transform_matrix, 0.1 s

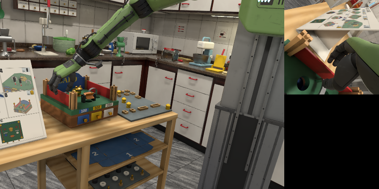R 254 -706 935, -2 -33 -94, 99 -13 2, 42, tips 15 16 124, 24 73 125, 7 73 125, -10 40 66. Base. Camera 853 68 1225, -82 -50 -28, -55 83 12
matrix: 0.132 0.991 -0.022 0.254 0.935 -0.132 -0.328 -0.706 -0.328 0.023 -0.944 0.935; gripper: 0.042; thumb: 0.015 0.016 0.124; index: 0.024 0.073 0.125; middle: 0.007 0.073 0.125; ring: -0.010 0.040 0.066
base: 0.000 0.000 0.000

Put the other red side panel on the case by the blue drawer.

matrix: 0.103 0.993 -0.056 0.255 0.958 -0.114 -0.265 -0.706 -0.269 -0.026 -0.963 0.953; gripper: 0.046; thumb: 0.015 0.014 0.124; index: 0.024 0.074 0.125; middle: 0.007 0.074 0.125
